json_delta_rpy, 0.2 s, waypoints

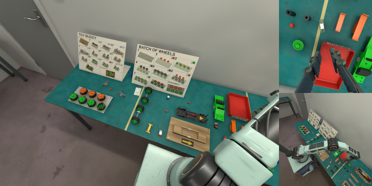R 529 -395 111, 1 1 -100, -52 86 0, 27. Base. Camera -13 159 767, 53 20 -82, 35 -94 0

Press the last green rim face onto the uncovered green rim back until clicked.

{"arm": {"position": {"x": -0.1, "y": 0.5, "z": 0.4}, "rotation": {"roll": -0.1, "pitch": 0.0, "yaw": 0.0}}, "base": {"forward": 0.0, "left": -24.8, "turn_left": 0.0}}
